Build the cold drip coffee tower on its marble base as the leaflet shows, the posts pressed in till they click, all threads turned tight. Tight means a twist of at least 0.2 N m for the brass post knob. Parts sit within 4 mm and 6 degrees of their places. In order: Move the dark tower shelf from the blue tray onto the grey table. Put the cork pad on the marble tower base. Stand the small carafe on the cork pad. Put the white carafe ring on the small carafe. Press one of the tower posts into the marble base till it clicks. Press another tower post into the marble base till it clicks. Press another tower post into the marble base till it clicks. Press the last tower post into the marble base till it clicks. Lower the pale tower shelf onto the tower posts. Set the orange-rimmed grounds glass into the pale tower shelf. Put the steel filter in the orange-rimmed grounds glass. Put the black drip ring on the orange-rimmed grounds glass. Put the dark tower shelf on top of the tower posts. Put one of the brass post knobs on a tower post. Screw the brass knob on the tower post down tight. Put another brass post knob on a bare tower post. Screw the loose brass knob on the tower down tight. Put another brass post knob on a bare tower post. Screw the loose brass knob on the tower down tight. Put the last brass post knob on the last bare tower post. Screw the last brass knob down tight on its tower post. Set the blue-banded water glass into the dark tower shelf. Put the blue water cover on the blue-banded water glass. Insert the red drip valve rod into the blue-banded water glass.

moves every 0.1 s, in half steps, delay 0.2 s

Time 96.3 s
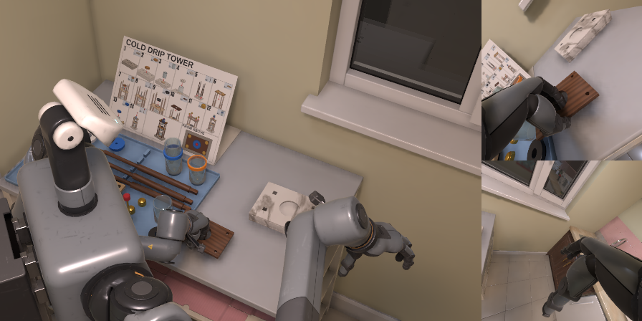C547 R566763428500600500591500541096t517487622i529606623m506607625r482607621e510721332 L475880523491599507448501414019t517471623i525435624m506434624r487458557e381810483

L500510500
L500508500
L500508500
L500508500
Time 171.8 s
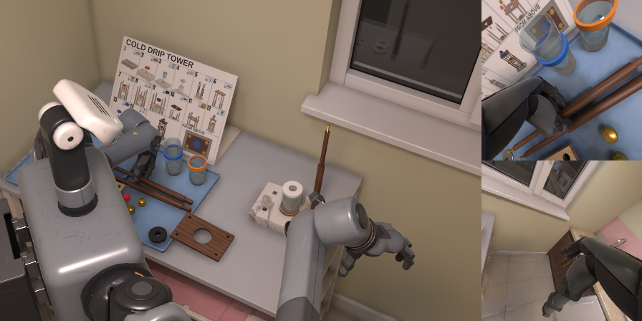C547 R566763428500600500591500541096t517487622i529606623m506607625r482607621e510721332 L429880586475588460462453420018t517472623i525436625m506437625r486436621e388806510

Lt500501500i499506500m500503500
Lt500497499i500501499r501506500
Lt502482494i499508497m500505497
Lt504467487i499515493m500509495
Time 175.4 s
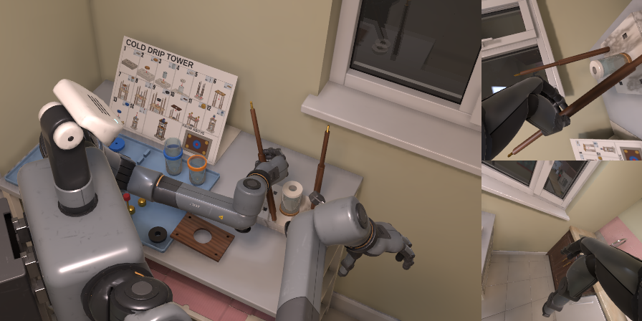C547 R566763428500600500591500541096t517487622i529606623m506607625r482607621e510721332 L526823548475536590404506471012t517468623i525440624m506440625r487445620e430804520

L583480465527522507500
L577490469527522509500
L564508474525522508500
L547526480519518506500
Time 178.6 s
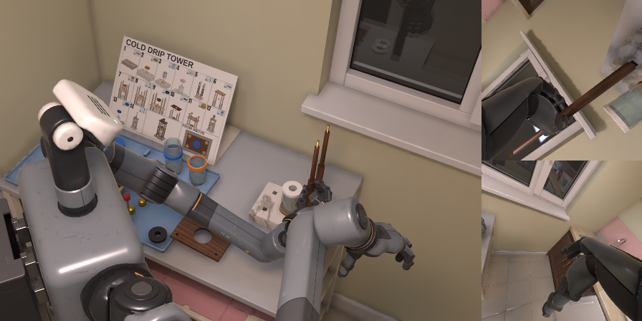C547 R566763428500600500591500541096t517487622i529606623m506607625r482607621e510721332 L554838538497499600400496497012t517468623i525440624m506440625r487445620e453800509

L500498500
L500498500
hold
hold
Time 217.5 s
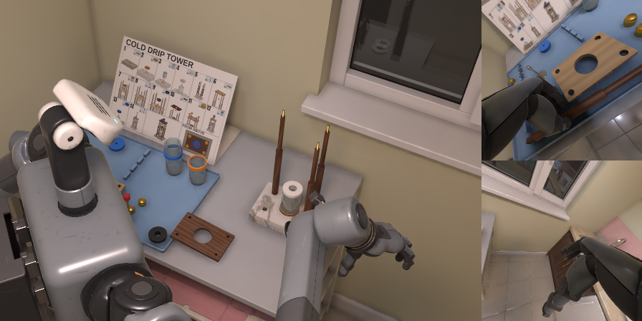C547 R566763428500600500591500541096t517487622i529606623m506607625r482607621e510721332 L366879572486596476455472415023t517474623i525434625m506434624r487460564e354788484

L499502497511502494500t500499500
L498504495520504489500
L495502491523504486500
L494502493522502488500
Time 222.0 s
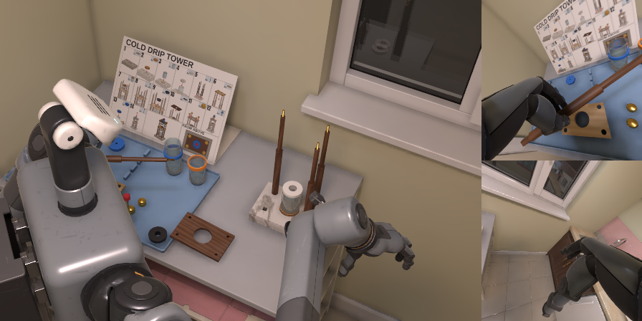C547 R566763428500600500591500541096t517487622i529606623m506607625r482607621e510721332 L398842569500600494501494400013t516468623i525438625m506439624r487458557e367799463

L529496514515516495500
L538496518518520492500e481486503
L549496518521524491500e474482506
L554496516522526489500
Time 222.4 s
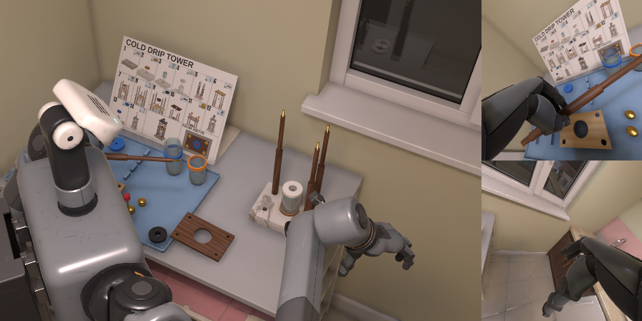C547 R566763428500600500591500541096t517487622i529606623m506607625r482607621e510721332 L404841572503600504489504401013t516468623i525438625m506439624r487458557e366798463

L558494511521526487500
L562492506521524485500
L566492501520524482500
L568492498519524480500
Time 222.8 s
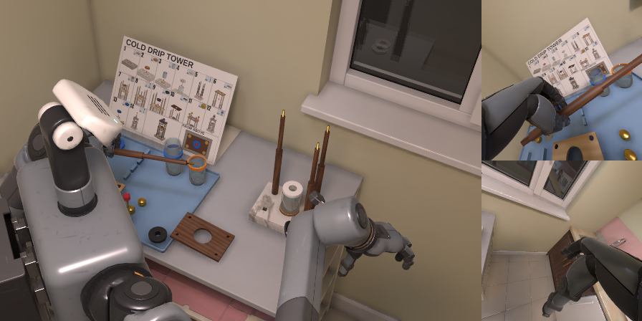C547 R566763428500600500591500541096t517487622i529606623m506607625r482607621e510721332 L417840575514597518471521407013t516468623i525438625m506439624r487458557e365797463

L568492493517522479500
L567490490515520478500
L570490488514520476500
L571488484513518473500
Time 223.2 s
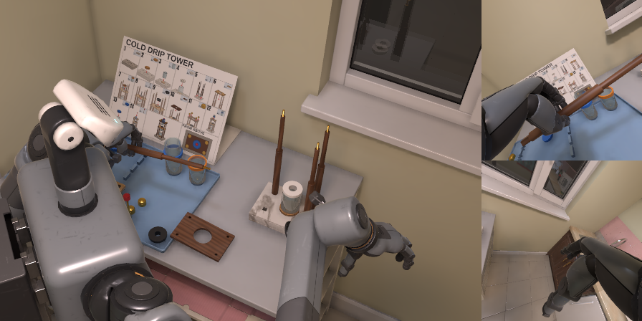C547 R566763428500600500591500541096t517487622i529606623m506607625r482607621e510721332 L435838574535590527460540418013t516468623i525438625m506439624r487458557e365797463

L568486480513518473500
L567484478511516472500
L564484474509514471500
L564482474508512469500
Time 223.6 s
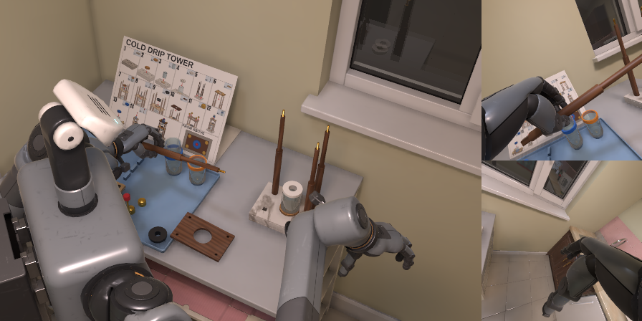C547 R566763428500600500591500541096t517487622i529606623m506607625r482607621e510721332 L449835570553580529460554426013t516468623i525438625m506439624r487458557e364797466

L561482473507512468500
L559480472505510467500
L556480473501508466500
L554478474501506466500
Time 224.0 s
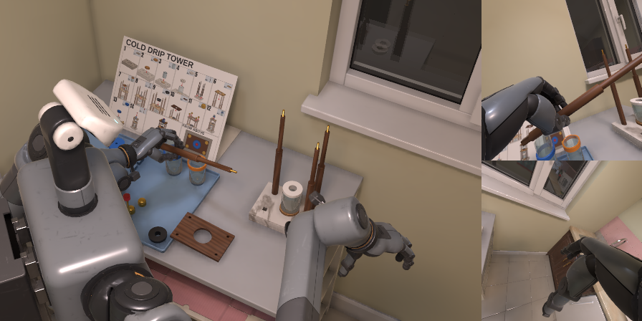C547 R566763428500600500591500541096t517487622i529606623m506607625r482607621e510721332 L463830564572563528468566432013t516468623i525438625m506439624r487458557e364798469

L552480474499504465500
L549480475497502464500
L545482475495502465500
L542482476494500467500
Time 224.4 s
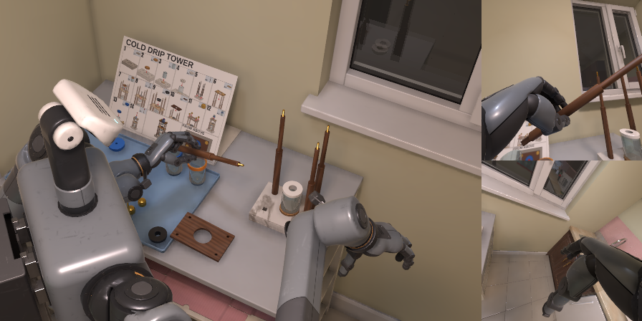C547 R566763428500600500591500541096t517487622i529606623m506607625r482607621e510721332 L477824558589539525487573432013t516468623i525438625m506439624r487458557e368802472

L539486479491498468500
L539488479488496467500e534520497
L539490479485496468500e532518500
L538494481484494470500e530516501
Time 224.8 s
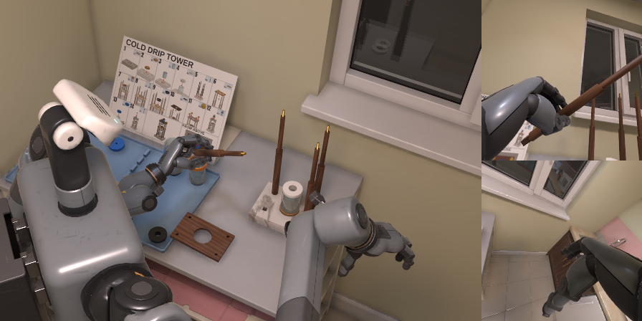C547 R566763428500600500591500541096t517487622i529606623m506607625r482607621e510721332 L486821553595518525506568427013t516468623i525438625m506439624r487458557e375806471

L538498481483494472500e532516502
L538502481480494475500e532516500
L538506481478492476500e533514498
L538512481475492477500e535514495
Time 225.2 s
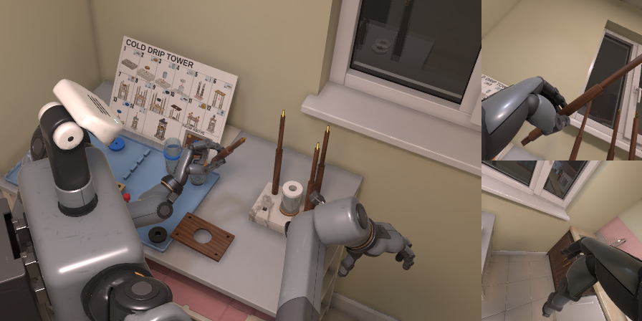C547 R566763428500600500591500541096t517487622i529606623m506607625r482607621e510721332 L493820549596503527521556420013t516468623i525438625m506439624r487458557e381809471

L539516479473494480500e535514493
L540520475471494482500e536512491
L544524472469494485500e536510491
L545528469468494489500e535508495
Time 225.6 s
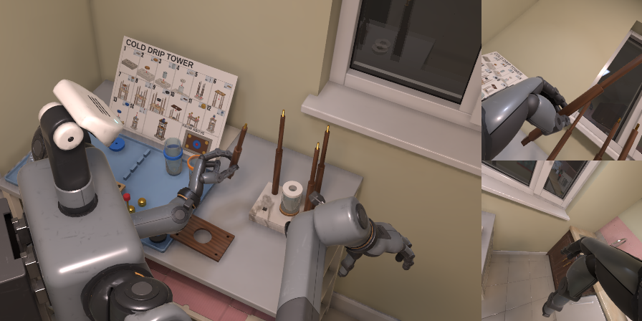C547 R566763428500600500591500541096t517487622i529606623m506607625r482607621e510721332 L501823545594494534533535412013t516468623i525438625m506439624r487458557e389812470

L547532470467494491500e533508505
L547536480471496492500e532510522
L547542496476498496500e534512540
L546546521483500500500e536512560
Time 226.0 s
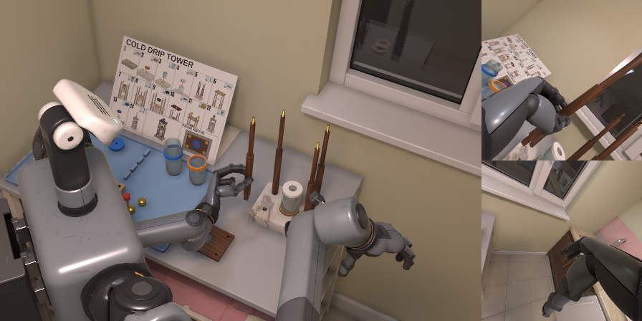C547 R566763428500600500591500541096t517487622i529606623m506607625r482607621e510721332 L511830539592495539540511409013t516468623i525438625m506439624r487458557e397814472

L542548541489502500500e541510575
L535546551e540504583
L529538551497500501500e537496578
L521526539e531496551
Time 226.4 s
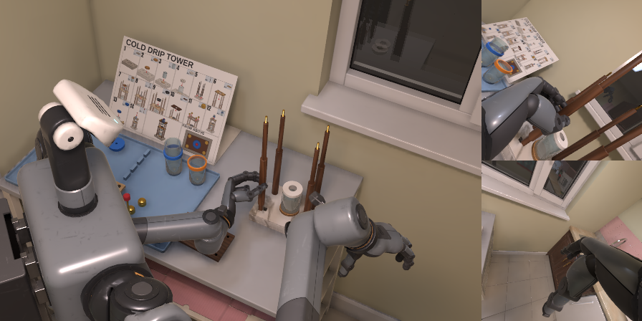C547 R566763428500600500591500541096t517487622i529606623m506607625r482607621e510721332 L521842548592497540540502408013t516468623i525438625m506439624r487458557e405816487

L512516524
L504508510t507463482i498522491m500519491r500499500
L501500503500500500500
hold
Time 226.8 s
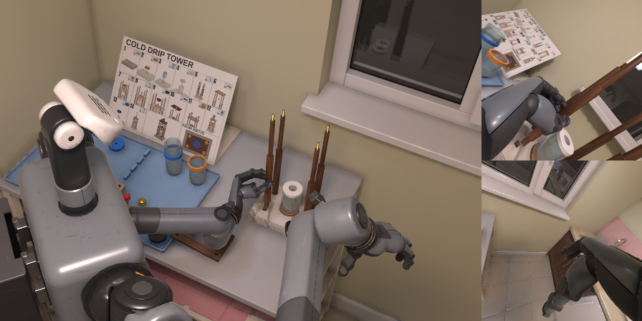C547 R566763428500600500591500541096t517487622i529606623m506607625r482607621e510721332 L524845553592498540540502408013t516468623i525438625m506439624r487458556e410816495

hold
L497516501501500503500
L494528504502500505500
L495520502502500505500
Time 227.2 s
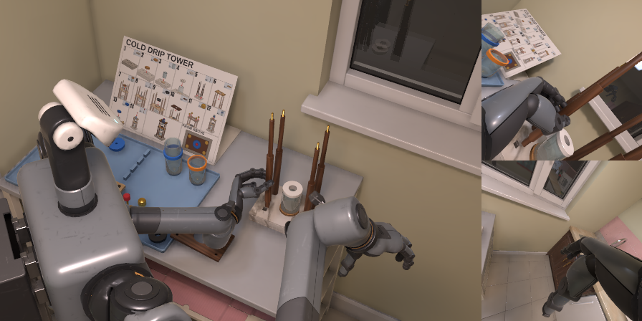C547 R566763428500600500591500541096t517487622i529606623m506607625r482607621e510721332 L523846553592498540540503408013t517468623i525438625m506439625r486457557e411816495

hold
hold
hold
L500502500
L500508500
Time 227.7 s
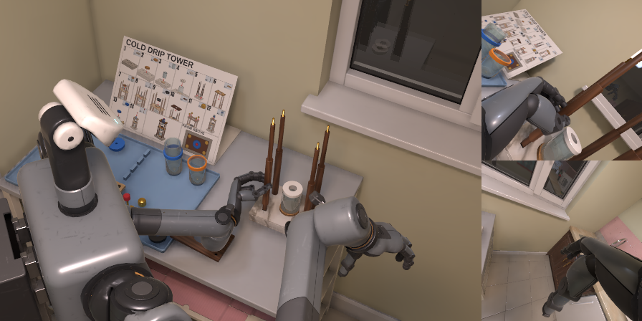C547 R566763428500600500591500541096t517487622i529606623m506607625r482607621e510721332 L523849553592500540540504408013t517468623i525438625m506439625r486457557e411816495

L500510500
L500510500
L500514500
L500500500
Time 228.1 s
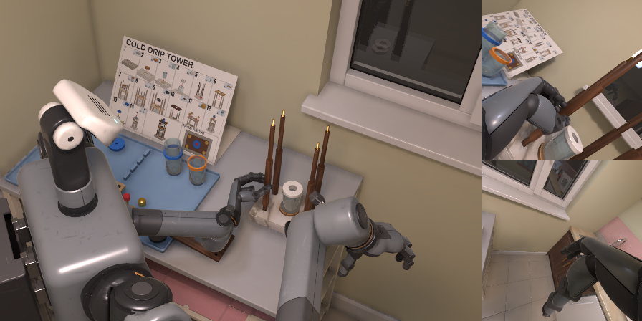C547 R566763428500600500591500541096t517487622i529606623m506607625r482607621e510721332 L523850554592499540540505408013t518468623i525438625m506439625r486457557e412816495

hold
L499500502
hold
hold
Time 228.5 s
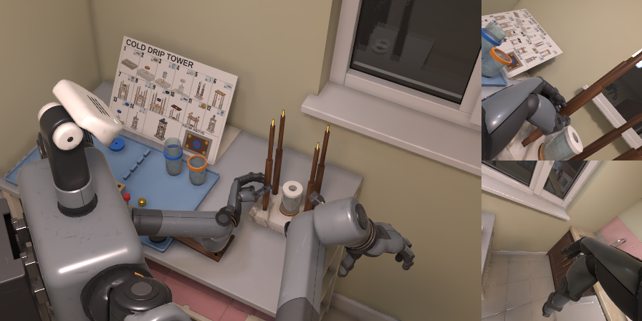C547 R566763428500600500591500541096t517487622i529606623m506607625r482607621e510721332 L523850554592500540540505408013t517468623i525438625m506439625r486457557e412816495

hold
L500496500
L500492500
L499492502501506498500
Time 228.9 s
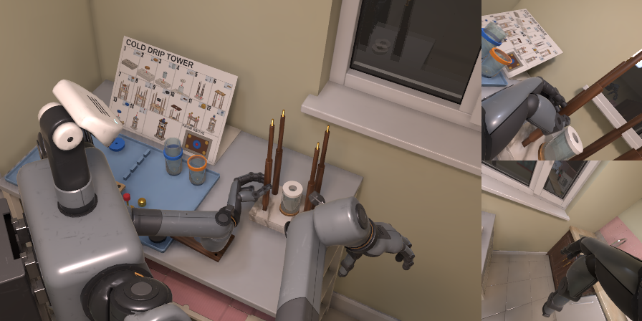C547 R566763428500600500591500541096t517487622i529606623m506607625r482607621e510721332 L523850554592500540540505408013t517468623i525438625m506439625r486457557e412816495

L497496501503514499500
L497500501503510499500
hold
L501500498
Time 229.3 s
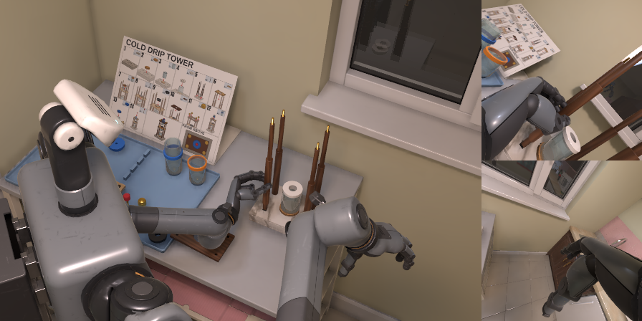C547 R566763428500600500591500541096t517487622i529606623m506607625r482607621e510721332 L522849554594499534534505406013t517468623i525438625m506439625r486457557e409815497

hold
hold
hold
L499500502
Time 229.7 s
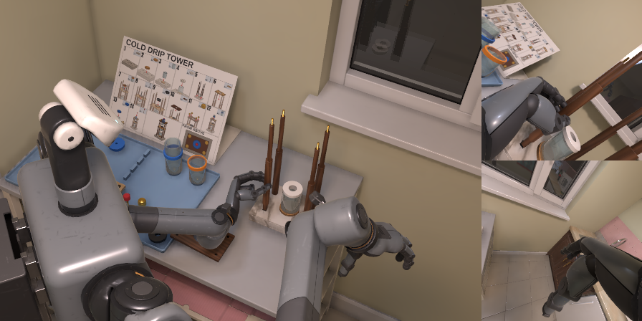C547 R566763428500600500591500541096t517487622i529606623m506607625r482607621e510721332 L523849553594499534534505406013t517468623i525438625m506439625r486457557e409815497

L499504502
L499510502
L500512500
L500510500t505463482i498522490
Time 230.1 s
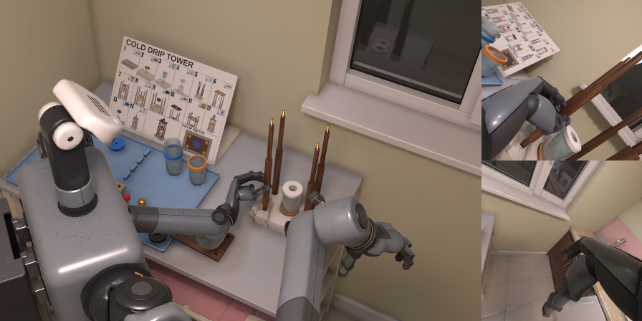C547 R566763428500600500591500541096t517487622i529606623m506607625r482607621e510721332 L522850554594499534534505406013t517468623i525438625m506439625r486457557e410815497

L498510499
L500510500
L500512500
L500512500
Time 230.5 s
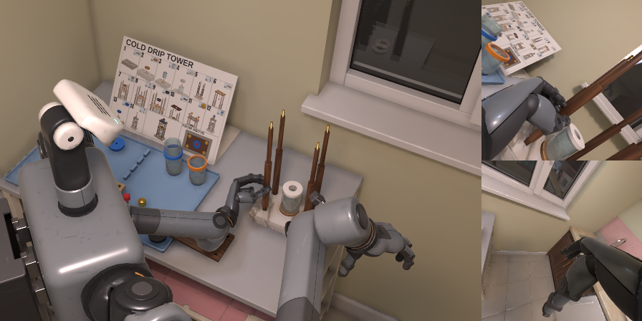C547 R566763428500600500591500541096t517487622i529606623m506607625r482607621e510721332 L522852554594499534534505406013t517468623i525438625m506439625r486457557e411815497

L500510500
L500510500
L500512500
L500512500
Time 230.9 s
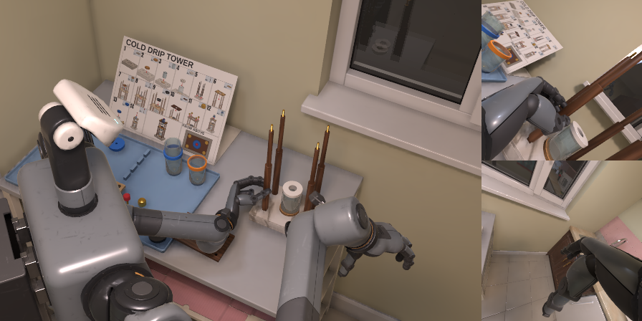C547 R566763428500600500591500541096t517487622i529606623m506607625r482607621e510721332 L523855554594499534534505406013t517468623i525438625m506439625r486457557e412815497

L500512500
L500500500
hold
L499500502
